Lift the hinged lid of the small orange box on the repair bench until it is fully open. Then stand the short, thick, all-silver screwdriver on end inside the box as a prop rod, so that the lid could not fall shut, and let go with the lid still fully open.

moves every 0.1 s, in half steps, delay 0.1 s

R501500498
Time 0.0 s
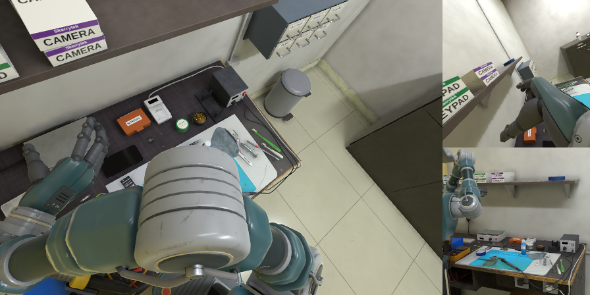C564 R448610295466530589588476542096t515488623i521606624m504606625r487607622l472604602e505556256

Rm500498500
Ri498500500m500481499r500489501l500498501
R501498498i496500500m500456485r500458494l502476507
Ri495500500m502445462r502436467l506446496
Rm502458456r503449447l507439468
Ri498500500m502482468r502476456l504462454
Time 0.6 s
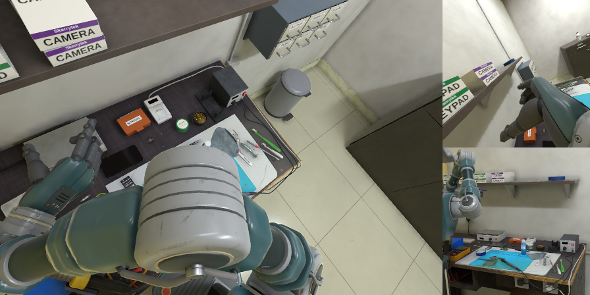C564 R448610295466530589588476542076t515488623i517605624m505553600r488551603l476564606e505556256

Rl502488463
Rm500499494l500500483
Rm500500496r500501495l501500494
R502502499r500500498
R501508504497500503500m500500498r500500498
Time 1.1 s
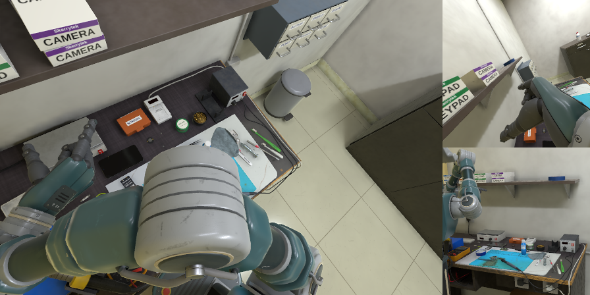C564 R448610295466530589588476542072t515488623i516605624m506544575r490540568l479539560e505556256

R501518510490500507500r500500498
R501530518483498514500r500500498
R504546526476498518500e510504539
R505560530468500525500e513506548
R508572531461504531500e519512561
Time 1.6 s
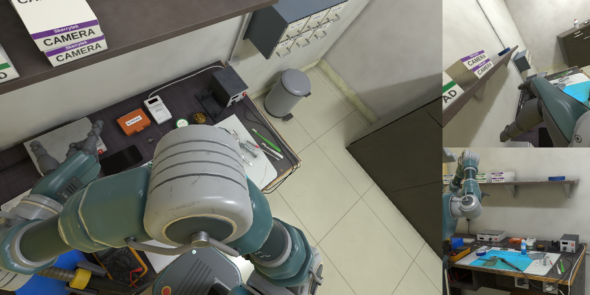C564 R448619300462539584589492545072t515488623i516605624m506544574r490540566l479539559e506557262

R508582531455508537500e524518572
R511592528450512541500r500501500e529522581
R513600521445518546500e535526587
R514604512441524552500e543534591
R513606502435532555500e550542594
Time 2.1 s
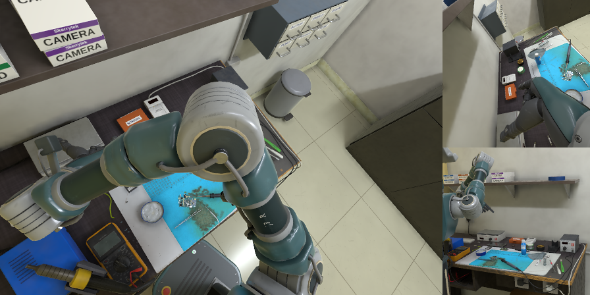C564 R450643306452556568587542527072t515488623i516605624m506544574r490540566l479539559e512561281

R513602494432540557500e559548595
R512594486430548557500e564556593
R509582481427556556500e574562590
R508570479425562555500e582568584
R507554481423568555500e590572575
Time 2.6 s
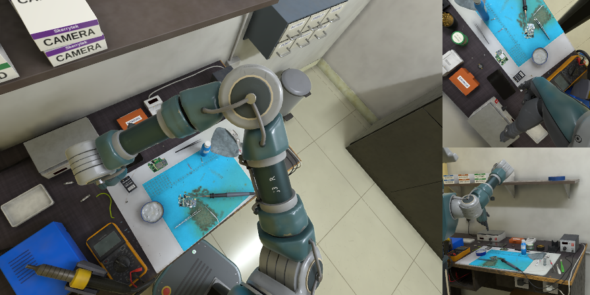C564 R452668304446567550551574456072t515488623i516605624m506544574r490540566l479539559e528573304

R505540484424574553500
R504524493423578549500
R506512505424578546500
R508500519426576544500
R514492531429574543500
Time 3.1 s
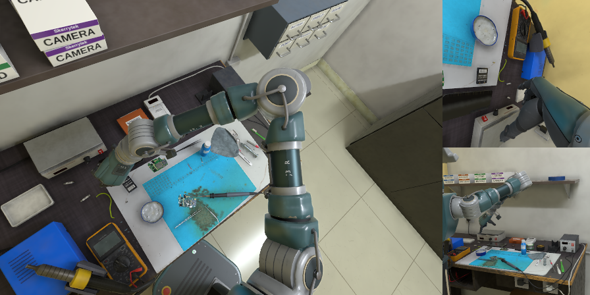C564 R454676302446574539473529408072t515488623i516605624m506544574r490540566l479539559e551591320

R521486542433572541500
R528482550436570538500
R532480555440566537500
R537478558448560535500e589552489
R542482556456552533500e577542485
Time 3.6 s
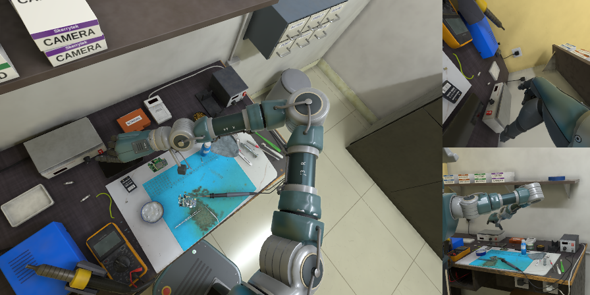C564 R460672316441575530425463446072t515488623i516605624m506544574r490540566l479539559e577607323

R543482552461546529500
R542486548468540525500
R539488538475534520500
R532490530482526516500
R524492522487518512500
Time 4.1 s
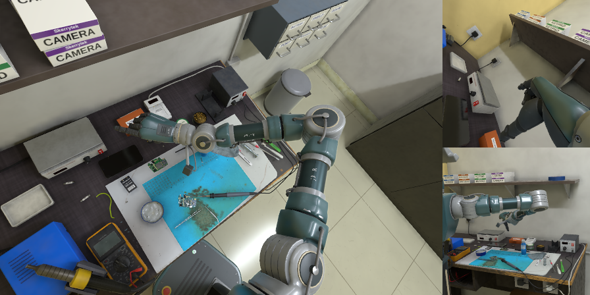C564 R471668329436571530424435491072t515488623i516605624m506544574r490540566l479539559e593615318

R514494510492510509500
R505496503
hold
hold
hold
hold
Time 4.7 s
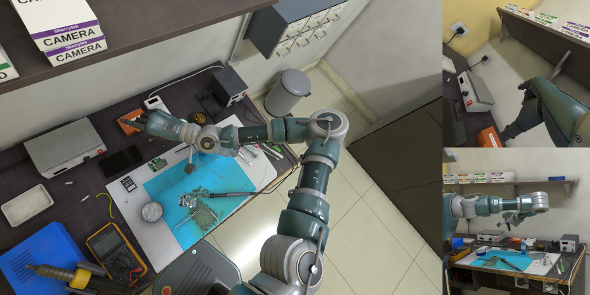C564 R473668332434569531427431499072t515488623i516605624m506544574r490540566l479539559e597617317

hold
R500498494
R500496494
R500496494
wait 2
R502504499498506501500t500502500i500499500
R502510501497512503500t500507502i500493502
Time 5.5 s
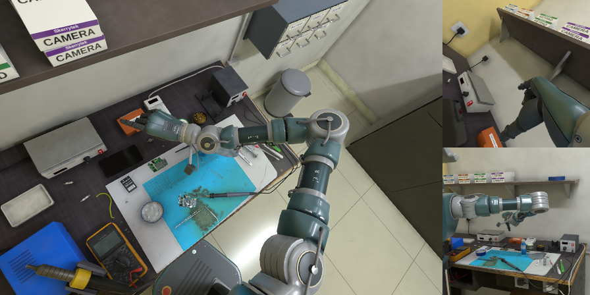C564 R473667331434569530427431499072t515488623i516605624m506544574r490540566l479539559e597617317

R505520503493518504500t500512501i500489501
R506526506491524505500t500515501i500485501
R507532510490528507500i500488500
R510536512488532510500t500510500i500488500
R510540512486534510500t500511500i500488500
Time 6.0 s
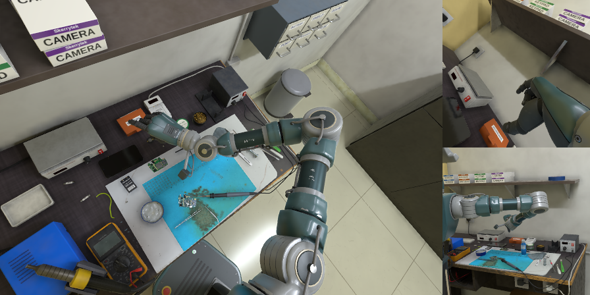C564 R474673334437569537432429516048t515504625i516589625m506544574r490540566l479539559e593617318

R510540512488536508500t500512500i500488500
R509538514488536508500t500510500i500488500e471536507
R509538514488536508500t500509500i500490500e471538507
R512540513486536509500t500509500i500495500e463532507
R508536512488534508500t500502499i500495499e457522509
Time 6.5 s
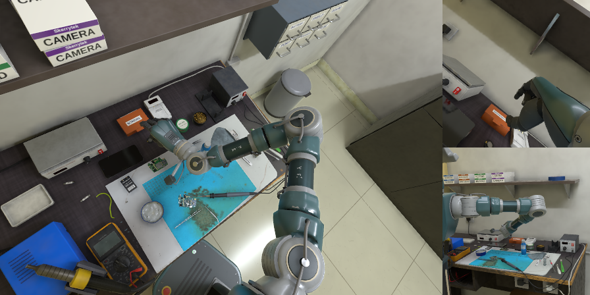C564 R477684338445569547447428544024t515518625i516572626m506544574r490540566l479539559e584624321

R507534510490530507500t501516496i502481495m500500498r500500498l500501498e461518508
R507528508492526507500t500502500i499499500m500500501r500499500l500501500
R506520506493520504500t501512498i501492498m500500499r500500499l500500499
R503512503495514504500t499495501i498510502m500500501r500500501l500500501
R502506501i499506501
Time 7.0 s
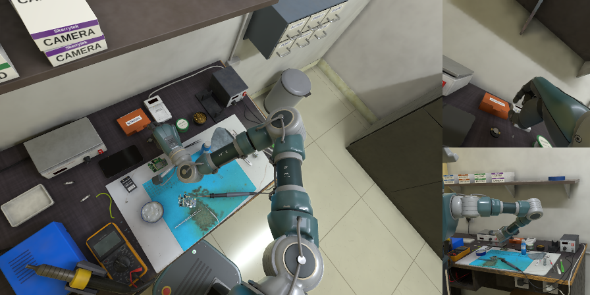C564 R479692342453571553465430562009t515529623i516562624m506544574r490540566l479540559e575629323

Rl500500501
Rt500497501
hold
R499500498
R492508502
R483516505
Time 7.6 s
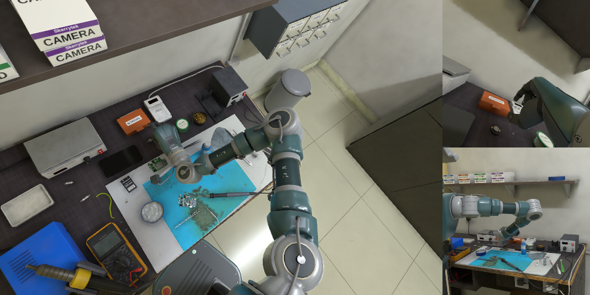C564 R480693342454571554468430564016t515525624i515568625m506544574r490540566l478539559e574629323

R476524510
R471530513
R471534515
R471532515
R474526516e464512499
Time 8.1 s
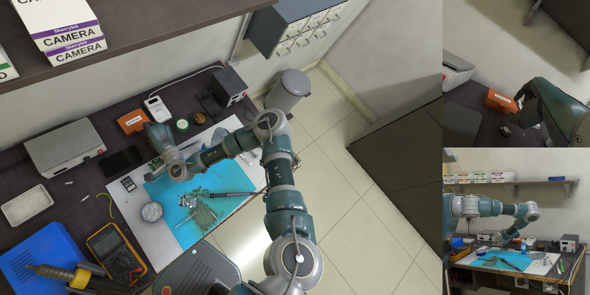C564 R473700345454571554468430564016t515525624i515568625m506544574r490540566l478539559e566634323

R476518516
R480508517
R484504515
R488500514
R488498510
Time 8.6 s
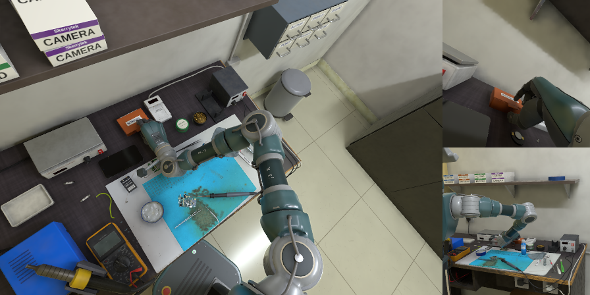C564 R467705350454571554468430564016t515525624i515568625m506544574r490540566l478539559e560636323

R494488506
R498480501
R500472500
R500470500
R498468501501502502500e503484503
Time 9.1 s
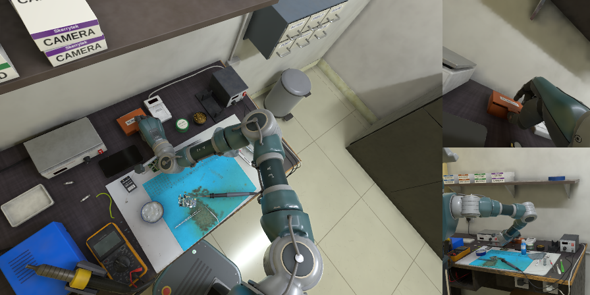C564 R466702352454571554468430564016t515525624i515568625m506544574r490540566l478539559e560635323

R498468501502504506500
R495466504503506510500
R496466507502506512500
R494468508502506512500
R494470508502506512500
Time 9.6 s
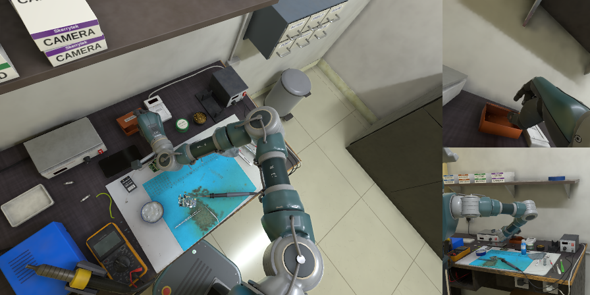C564 R465694354452568556474428565016t515525624i515568625m506544574r490540566l478539559e561632323

R490472509504508511500
R491474513504508511500
R490476514502506512500e485498500
R490478516502506512500
R486480517502506512500
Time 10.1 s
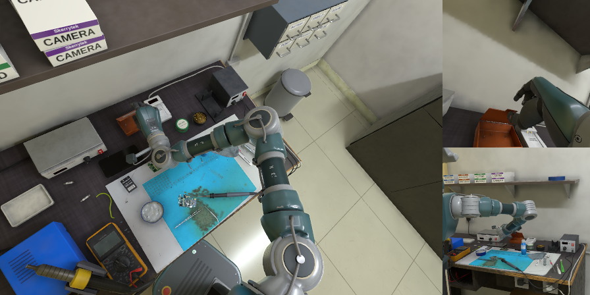C564 R462687358449561560486425565016t515525624i515568625m506544574r490540566l478539559e560632323

R484484517502506512500
R485486519502506514500
R485486519502506514500
R486490521502506512500
R484492522502506512500
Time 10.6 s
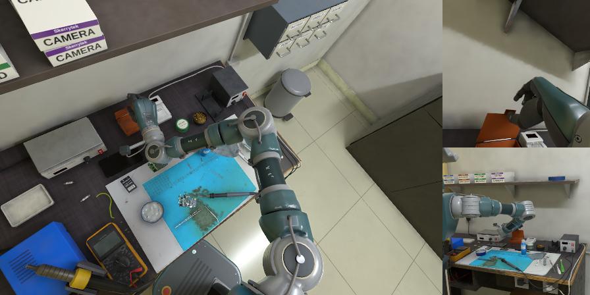C564 R458683363445555564498423564016t515525624i515568625m506544574r490540566l478539559e556633323

R484496522502506512500
R485498519502506512500
R486500517502504512500e475508495
R490500514501504510500
R494500508
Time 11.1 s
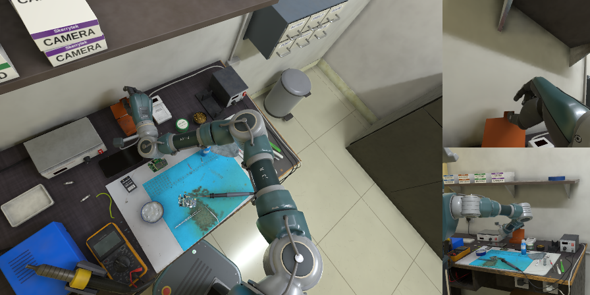C564 R454682369443548567510423563016t515525624i515568625m506544574r490540566l478539559e550636322

hold
hold
hold
R509490487497502497500t500503500i500499500
R518480476492506494500t501509498i501493498m500500499r500500498l501500499
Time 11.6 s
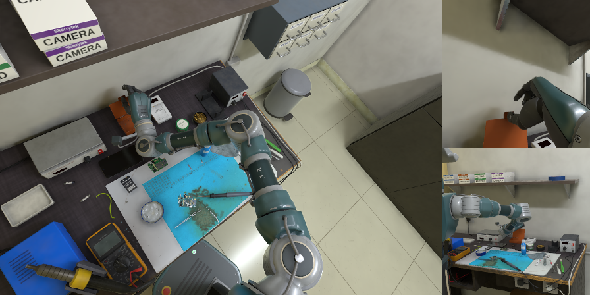C564 R453682371443547567512424563016t515525624i515568625m506544574r490540566l478539559e548637321

R532468463487512491500t500504500i500498500m500500501r500500499l501500500
R547464456481516487500t500499500i500501500r500500501
R562468458478518484500i499503501m500500501r500500501e545466509
R575476464476518482500e550466507
R586488474473520481500e554470504
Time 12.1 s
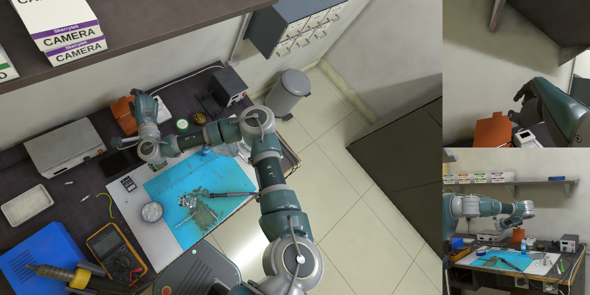C564 R463676362455560566513431572012t515528624i516566625m506543575r490540566l479539559e557631323

R592494480471522482500
R595496483473522481500
R595496483473522481500
R596498485473522481500
R596498485471522480500
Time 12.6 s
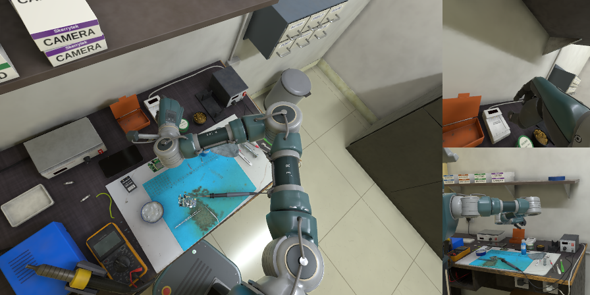C564 R488675357478580555517448583013t515527624i515567625m506543575r490540566l479539559e572625324

R596498485471522480500e553476490
R593498484473522481500
R594498486473522481500
R596500485473522479500
R596500485473522479500
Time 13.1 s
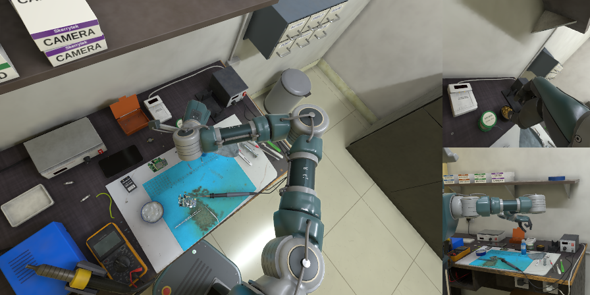C564 R513675353501594535526466590013t515527624i515567625m506543575r490540566l479539559e587620321

R594500486473522481500
R594500486473522481500
R595500488473522481500
R595500488473522481500
R594504486473522481500
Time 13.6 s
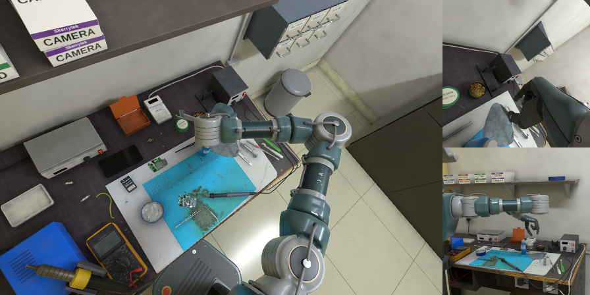C564 R539676349523597509539482590013t515527624i515567625m506543575r490540566l479539559e600619315

R594514486473520481500
R590528485473520481500
R579548486476518482500
R569562487481516485500
R557570489484512488500
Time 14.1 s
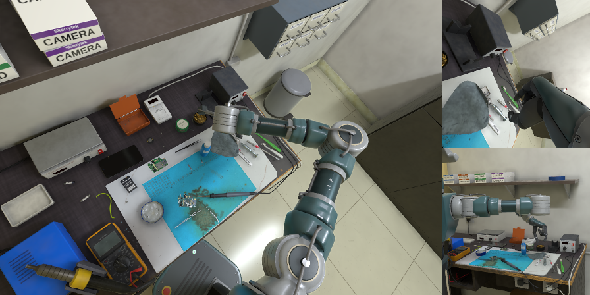C564 R563682345537591481553496584013t515527624i515567625m506543575r490540566l479539559e609618310

R545566488489510491500
R529552491492508494500
R519536494494504495500
R511518496
hold
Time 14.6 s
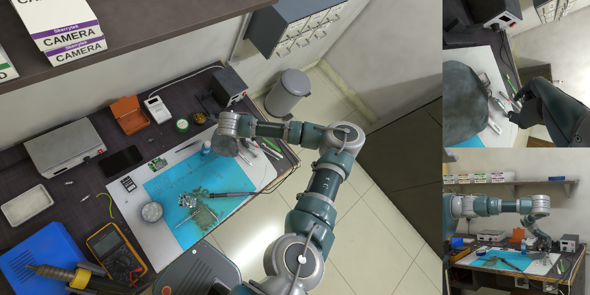C564 R574697343542585468560500580013t515527624i515567625m506543575r490540566l479539559e609619310

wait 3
R499498498
hold
R499498498
hold
hold
R499510498500502500500
R497524497
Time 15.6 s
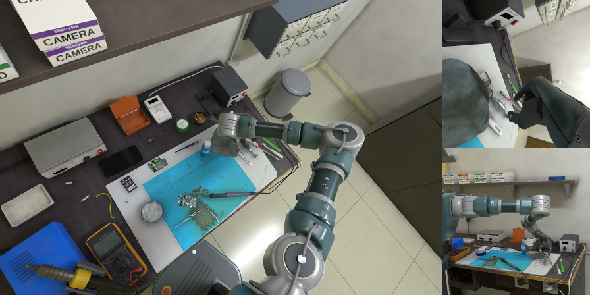C564 R574697343542585468560500580013t515527624i515567625m506543575r490540566l479539559e609619310

R497532497
R496534495
R499528496
R499522496
R499516498
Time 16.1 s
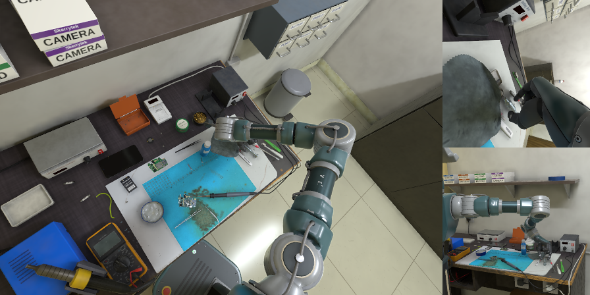C564 R574706342542585468561500579013t515527624i515567625m506543575r490540566l479539559e605621313

R501512498
R501506498
hold
R501502498
hold
Rt501503500i500498500
Rt500505500i500496500
hold
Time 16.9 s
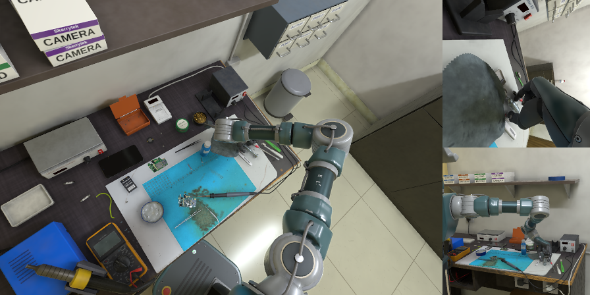C564 R574708343542585468561500579013t514527624i515567625m506543575r490540566l479539559e604621313

Rt501505500i501495500
Rt501504500i501494500
Rt501504500
Rt501504500i501493500
Rt500504500i501492499
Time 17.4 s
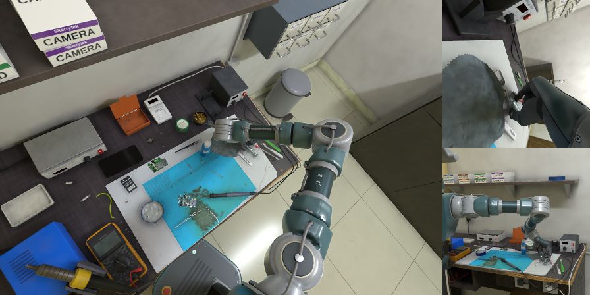C564 R574707343542585468561499579006t515533624i515564626m506543575r490540566l479539559e604621313

Rt501501499i501494498
Rt501507497i502489496m500500498r500500498l500500499
Rt502512496i503484495m500500497r500500497l500500497
Rt502514496i503483495r500500497
Rt501513496m500500497r500500497l501500497
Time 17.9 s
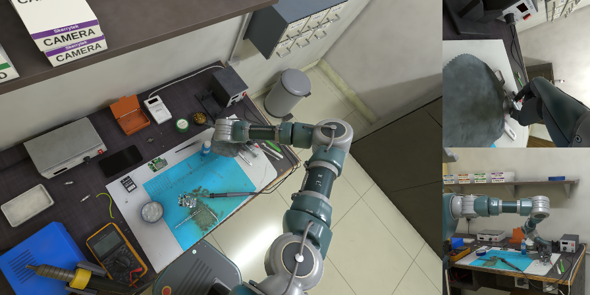C564 R574707343543585468561499579003t515535624i515562626m506544573r490540564l479539558e604621313

Rm500500497r500500497l501501498
R498502494m500500497r500500497l501501498
R498492494i503484494m500500497r500500497l500500498
R498480494
R501462496t501511496i502487495m500500497r500501497l500500498
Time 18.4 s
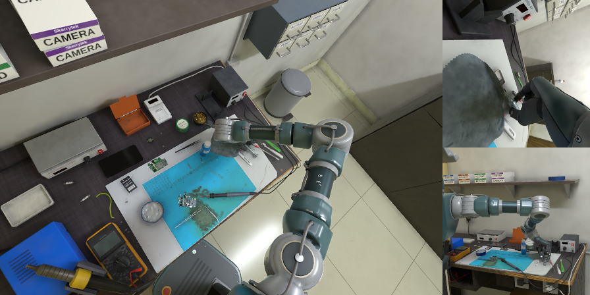C564 R574707342542585468561500579003t515535624i516561626m506544568r490540560l479540554e604621313

R501452498t501507498i501492498m500500497l500501498
R501456498i500493498m500500497
R499466498t501509498i500492498m500501497r499501499l500501499
R499480498t501511497i501490497l500501499
Rt502512496i502488496r500501499
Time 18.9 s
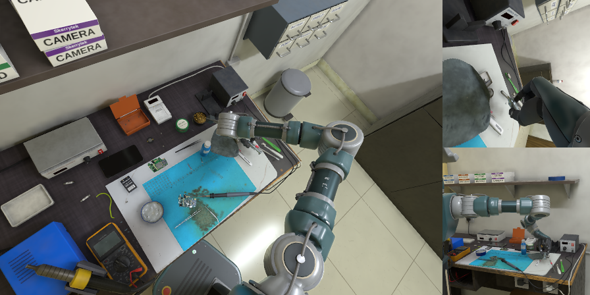C564 R574697342542585468561500579004t515534624i515561626m506545564r490541557l478541552e608619311

Rt501513496i502487496r500501499
Rt502514495i503485495
R499496496i502485495m500500499r500501499
R497484497503500503500
R491468499504500505500
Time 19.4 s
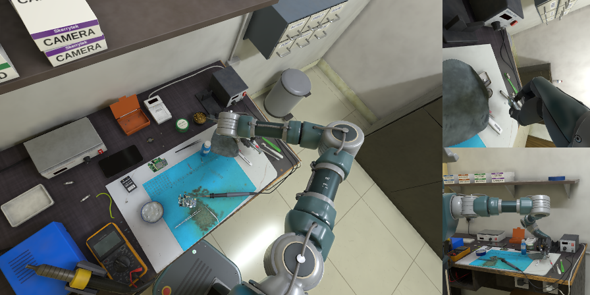C564 R574696342542585468561500579003t515534624i516561626m506545563r490542556l478542551e608619311

R485444498506500506500
R477426499507500510500
R465414500512498517500
R451412503515498522500
R433430506518498526500
